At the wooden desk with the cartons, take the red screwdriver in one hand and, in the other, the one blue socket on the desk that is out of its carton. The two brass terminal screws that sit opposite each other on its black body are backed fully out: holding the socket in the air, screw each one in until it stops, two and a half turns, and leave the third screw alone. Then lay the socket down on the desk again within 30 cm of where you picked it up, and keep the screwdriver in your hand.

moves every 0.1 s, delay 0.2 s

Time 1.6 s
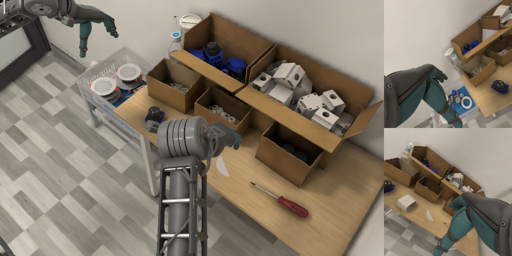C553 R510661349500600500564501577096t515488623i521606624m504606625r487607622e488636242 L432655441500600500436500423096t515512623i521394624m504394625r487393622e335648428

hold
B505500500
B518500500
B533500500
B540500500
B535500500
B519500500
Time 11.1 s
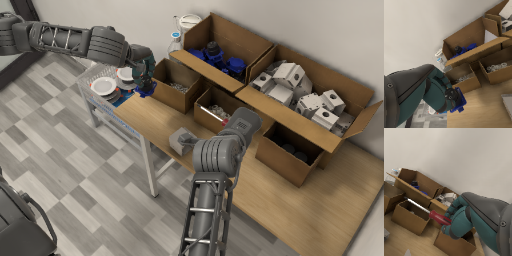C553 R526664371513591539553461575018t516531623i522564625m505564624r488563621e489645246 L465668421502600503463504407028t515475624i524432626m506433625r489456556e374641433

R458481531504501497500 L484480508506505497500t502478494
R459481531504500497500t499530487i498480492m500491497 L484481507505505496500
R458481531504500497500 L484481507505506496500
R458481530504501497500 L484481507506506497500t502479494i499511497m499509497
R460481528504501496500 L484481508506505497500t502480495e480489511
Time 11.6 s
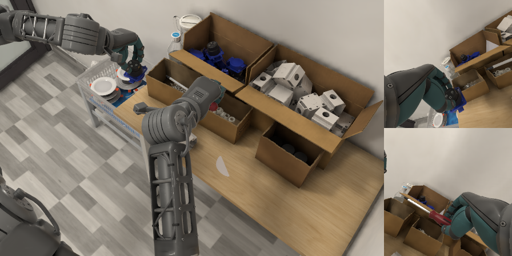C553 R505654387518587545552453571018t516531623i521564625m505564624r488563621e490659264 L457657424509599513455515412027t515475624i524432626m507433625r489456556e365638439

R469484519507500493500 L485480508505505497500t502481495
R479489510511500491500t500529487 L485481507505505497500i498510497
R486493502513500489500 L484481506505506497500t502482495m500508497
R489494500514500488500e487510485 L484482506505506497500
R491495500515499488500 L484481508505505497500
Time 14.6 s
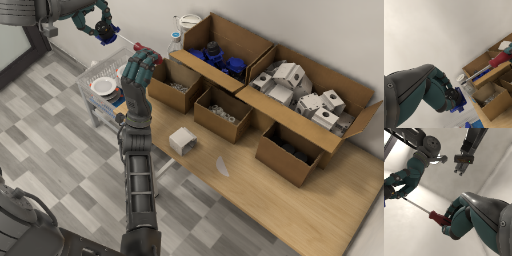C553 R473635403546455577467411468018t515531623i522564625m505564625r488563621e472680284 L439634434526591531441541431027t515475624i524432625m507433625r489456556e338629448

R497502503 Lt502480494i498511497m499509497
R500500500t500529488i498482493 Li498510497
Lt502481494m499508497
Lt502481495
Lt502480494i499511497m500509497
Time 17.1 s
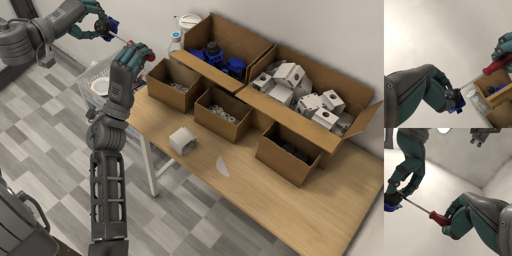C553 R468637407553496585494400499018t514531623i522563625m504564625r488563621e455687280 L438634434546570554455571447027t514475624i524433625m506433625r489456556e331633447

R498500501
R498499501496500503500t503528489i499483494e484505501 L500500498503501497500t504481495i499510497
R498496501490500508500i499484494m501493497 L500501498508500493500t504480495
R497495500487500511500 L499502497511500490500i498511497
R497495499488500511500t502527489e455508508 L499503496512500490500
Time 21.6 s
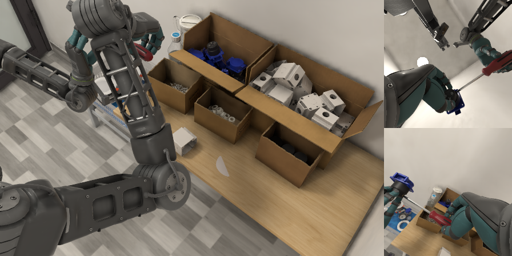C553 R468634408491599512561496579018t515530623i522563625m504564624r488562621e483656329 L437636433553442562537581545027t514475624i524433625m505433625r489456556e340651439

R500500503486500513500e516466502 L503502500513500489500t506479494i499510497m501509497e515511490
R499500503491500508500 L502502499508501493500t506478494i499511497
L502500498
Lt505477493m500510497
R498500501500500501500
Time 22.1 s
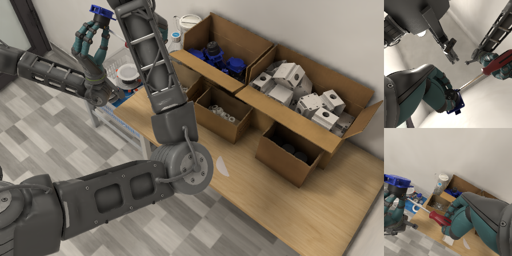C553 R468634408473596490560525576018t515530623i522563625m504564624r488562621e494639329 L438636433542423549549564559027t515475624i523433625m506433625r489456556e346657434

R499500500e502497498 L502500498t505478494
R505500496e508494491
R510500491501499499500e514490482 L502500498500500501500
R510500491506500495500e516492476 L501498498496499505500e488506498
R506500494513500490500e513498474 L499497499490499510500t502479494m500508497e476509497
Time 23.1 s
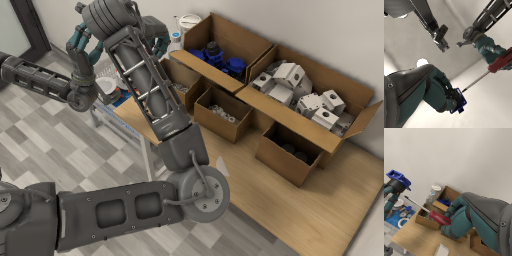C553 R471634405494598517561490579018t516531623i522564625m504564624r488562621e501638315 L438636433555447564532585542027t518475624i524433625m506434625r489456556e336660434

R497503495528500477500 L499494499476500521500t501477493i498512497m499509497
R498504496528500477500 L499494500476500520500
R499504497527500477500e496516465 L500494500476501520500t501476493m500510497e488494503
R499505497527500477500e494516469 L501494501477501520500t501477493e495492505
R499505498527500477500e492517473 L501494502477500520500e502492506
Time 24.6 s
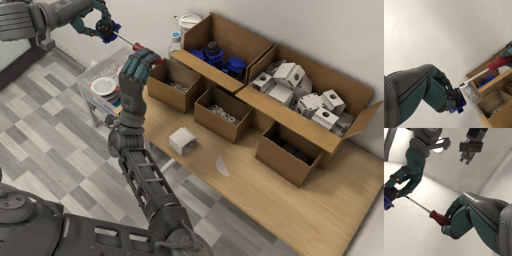C553 R472637405548468581476406477018t516531624i521564625m504564625r488561621e495659289 L439634434534586539443552436027t515475624i523433625m506433625r489456556e338648441

L500499500t502479494i499511497m500509497
R500499499500500500500
hold
R500500501t500527489m501493497
R500503503
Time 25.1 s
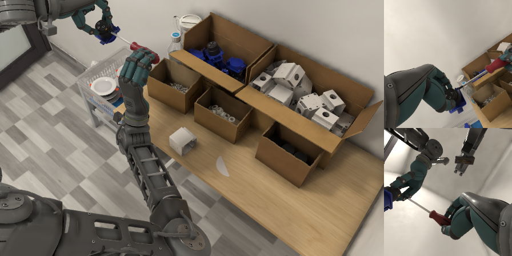C553 R471637406545455577468411467018t516531623i522564625m504564625r488562621e493660295 L439634434527591530440541431027t515475624i524433625m506433625r489456556e343646442

R500504504
R500503503
Rt500528488i498482493
hold
hold
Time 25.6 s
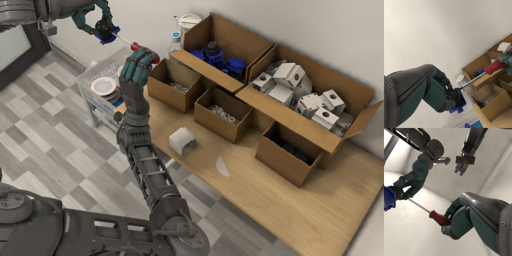C553 R471638407545455577468411467018t516531623i522564625m505564625r488562621e493661296 L439634434528591530440541432027t515475624i524433625m506433625r489456556e343646442

R498500501t500528488
R496499502t500529488
R494499504
R494500504
R496500503
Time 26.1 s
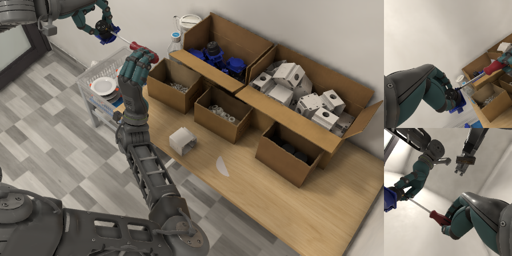C553 R470638407545455577468411468018t515531623i520564625m504564625r488562621e492661297 L439634434528591530440541432027t515475624i524433625m506433625r489456556e343646442

hold
R499500501t501528488i501482493 L501500499500501500500
Lt504480494i498510497
hold
hold
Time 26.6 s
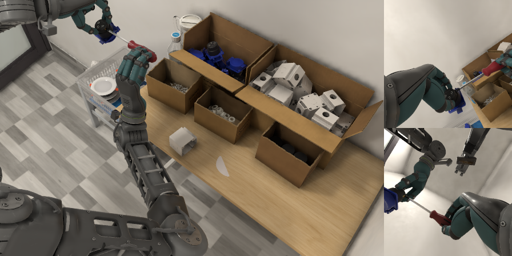C553 R469638408545455577468411467018t515531623i521564625m504564625r488562621e492662298 L439634434527591530439541432027t514475624i524433625m506432625r489456556e342646442

R503501498
R506502495 Lt505478494i499511497m500510496
R506501495
Lm500510496
hold
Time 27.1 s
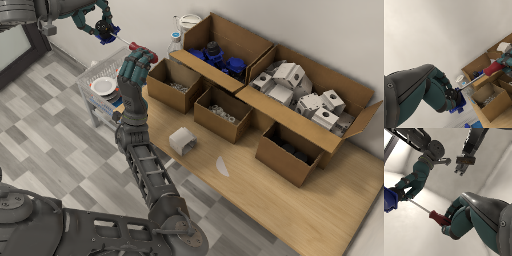C553 R470639407545455577468411467018t515531623i521564625m505564625r488562621e492662297 L439634434528591530439541432027t516475624i524432625m506433625r489456556e342646442

Lt501477493i498512497
hold
R500499501
R500497502
hold
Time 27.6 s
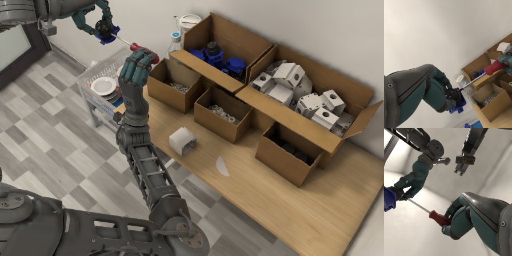C553 R471638407545455577468411468018t515531623i521564625m505564625r488562621e493661296 L439634434528591530439541432027t516475624i523432625m506433625r489456556e342646442

hold
Lt501478494
hold
hold
R499500501
R498499502 Lt501479494i499511497m500509497
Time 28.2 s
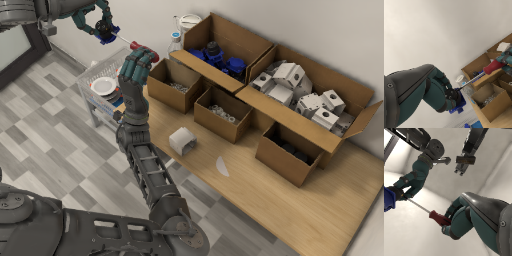C553 R471638407545455577468411467018t515531623i521564625m505564625r488562621e493661297 L439634434528591530439541432027t516475624i523433625m506433625r489456556e342646442

R496499503
R495500504 Lt501480494m500508497
R496500503 Li499510497
Lt503481495
hold
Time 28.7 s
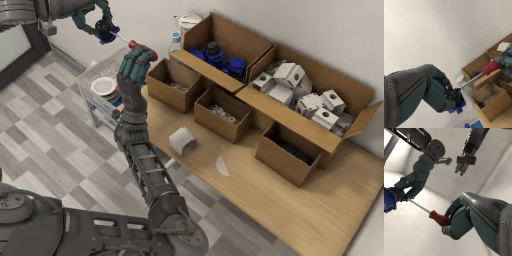C553 R469638408545455577468411467018t515531623i521564625m505564625r488562621e492662298 L439634434527591530439541432027t514475624i524433625m507433625r489456556e342646442

hold
R499499500494500505500 L500501498505500496500t505480495m499510497
R498497500488500510500 L499501497511500491500
R497497498484500513500 L498502495513500488500e481504499
R497496498484500513500 L498502495513500488500
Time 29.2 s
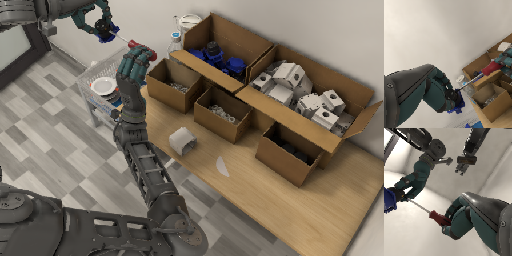C553 R469637409546458578470410470018t515531623i521564625m505564625r488562621e492662297 L439634435529590533440544433027t513475624i524433625m506432625r489456556e341646442

R499496500484500513500e503497487 L499501497514501488500
R500495500485500513500e504497490 L500501497514501488500
R499496500484500513500e503497492 L499502497514500488500
R498496499484500513500e502498494 L499502496514500488500
R497496499484500513500e502497497 L499502497514501488500
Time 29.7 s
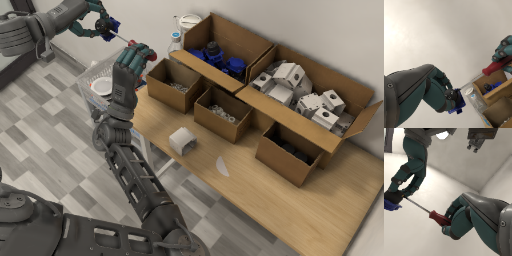C553 R469637408552492585492400496018t515530623i521564625m505564625r488562621e493661290 L439634434545572552452569446027t515475624i524433625m506433625r489456556e332649441

R498496499484500514500 L499503497513501488500
R498495500484500514500 L499503498513500488500t504481495i498509498m500508497
R499496500486500512500 L500503497513500489500
R498497500491499508500t502529488r500495498 L500502498509501493500
L500501498504501497500
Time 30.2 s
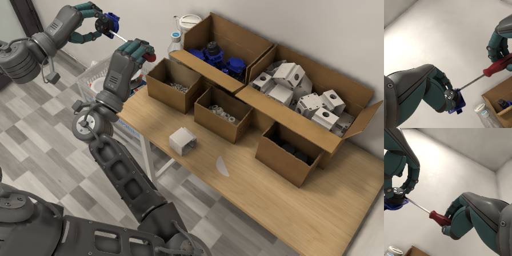C553 R468636408550528582515404523018t515530623i521564625m505564625r488562621e494660288 L438634434557547567468588465027t515475624i524433625m506433625r489456556e325653438

R498500501499500501500
hold
hold
R499498501494500505500 L501501499505500495500
R499496501488500510500e505492511 L501502498511500490500
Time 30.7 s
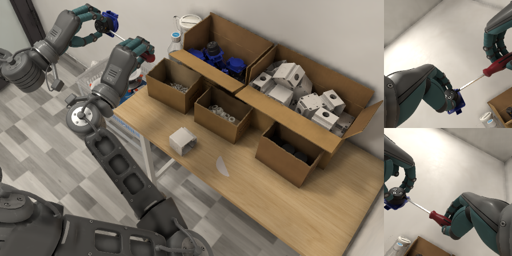C553 R468636407547538580522407531018t515530623i521564625m505564625r488562621e495659290 L438634433560538570473592472028t515475624i523433625m506433625r489456556e323654437

R499495501484499513500 L500503498514500488500
R499496501484499513500 L501503498514501488500
R498497501484500513500 L501504498513501489500e501503499
R498496502484500513500 L500503498514501489500
R499496503484500514500 L501503498514500488500
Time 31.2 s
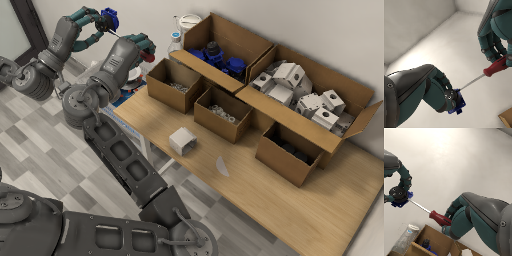C553 R468636407539559570535420548018t515531623i521564625m505564625r488562621e496656295 L438634433564517575487599489028t515475624i523433625m506433625r489456556e322656435

R500496503484499514500e502490523 L501504498514500488500
R499497502484499513500e501489524 L502504498514501488500
R499497502484499513500 L502503498514501488500
R498497503484500513500 L502503499514501488500
R498497503485499513500 L502503499513501489500
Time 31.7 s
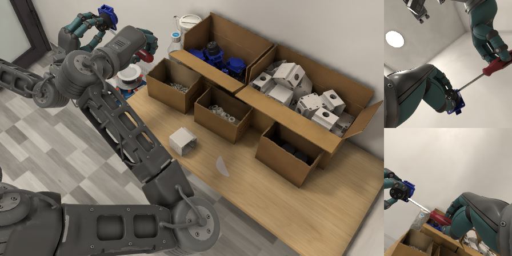C553 R467635407523583550551446566018t515531623i521564625m504564625r488562621e497652306 L438635433564486575507599513027t515475624i523433625m506433625r489456556e324658434

R498498502490499508500 L502502498508501493500
hold
hold
hold
R500500502494499506500 L502501499506500496500
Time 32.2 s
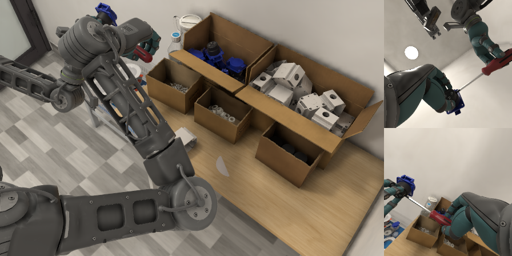C553 R467634407509594533558468575018t515531623i521564625m504564624r488562621e496649315 L438635433561464571521593529027t514475624i523433625m506433625r489456556e329659434

R501500502488499511500 L502502499511500491500
R502499503485500513500e499487518 L503503500514501488500
R501499503484500513500e505477515 L503503500514501488500
R501499503484499513500e509471511 L503503500514500489500
R501499502484499513500e510469508 L503503499514500489500
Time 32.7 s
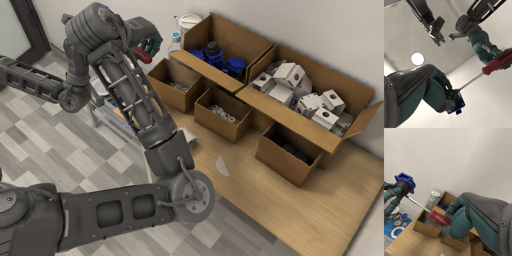C553 R467635407497598520561486578018t515531623i521564625m504564625r487562621e495647319 L438636433556450566530587540027t514475624i523433625m506433625r489456556e333660433

R501499502484500514500e509469507 L503502500514501488500
R501499503486500513500e507472506 L503502500513501489500
R500499502491500508500 L503501500509500493500
hold
R497500500499499501500 L500500498
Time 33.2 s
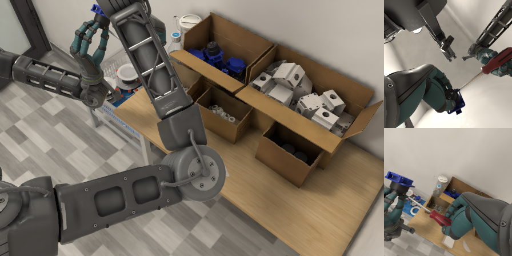C553 R467635407475596493560521577018t515531623i521564625m504564625r487562621e500633323 L438636433544426551546567558027t515475624i523433625m506433625r489456556e343660433

hold
hold
R506500496t503530487m500492496e506494491
R511500491501499499500e509493484 L501500499499501501500
R511499493506498495500e509497481 L501498499496502506500
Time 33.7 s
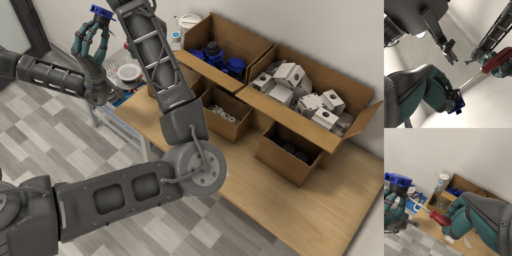C553 R467634407472595490559525576018t515531623i521564625m504564625r487562621e500631324 L438636433542423549547564561027t515475624i523433625m506433625r489456556e345660433

R507498498512497489500 L499497499491503511500
R501499500517497485500 L497496499486503515500m500506498
R498500498520499482500t502531487i499481493 L497496498483501516500
R498501496523500480500 L498495498480500518500e472495504
R499501496525500479500 L499495498478500519500e472494503
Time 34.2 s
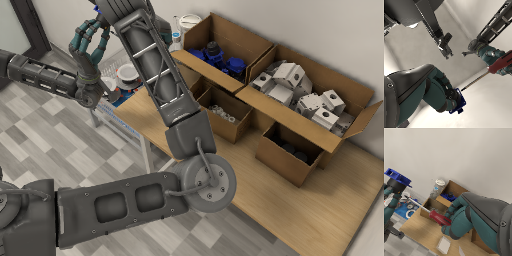C553 R471634405485599504559506581018t516531623i521564625m504563624r488562621e504630315 L438636433553436555540577551027t517476624i523433626m506433625r489456556e337659434

R498502496527500478500m500492497 L499494500477500520500e474493502
R497503495528500476500 L499494500476500521500e477494501
R497503495528499476500t501530487r500496499 L499494500476500521500t500481495e482494501
R498503496527499477500t501529488i499482493 L500494500476500520500e488493503
R499504498527500477500 L501494501477500519500e494492504
